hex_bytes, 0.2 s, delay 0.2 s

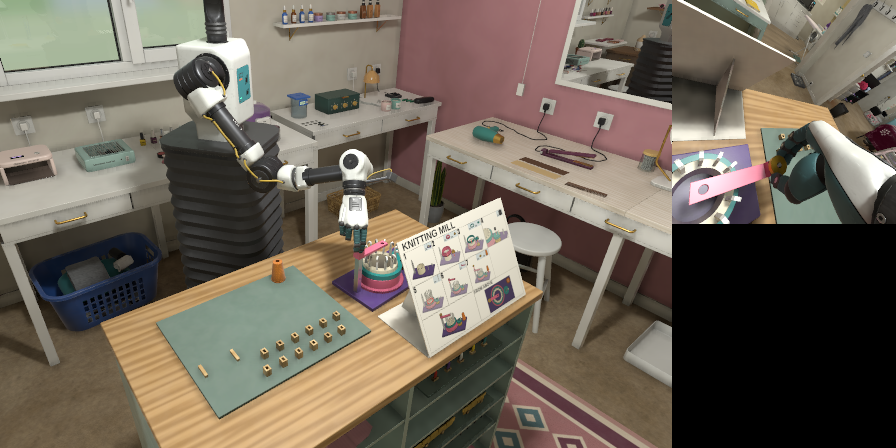R 78 696 1076, 0 100 0, 0 0 -100, 19, tips 16 28 124, 21 64 125, 7 60 124, -10 43 56, -22 42 51. Base. Camera 1672, 1 51 86, 100 -2 0

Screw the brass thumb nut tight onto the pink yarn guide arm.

800800800800800800F59800800800800800800800800800800800800800800800801801803
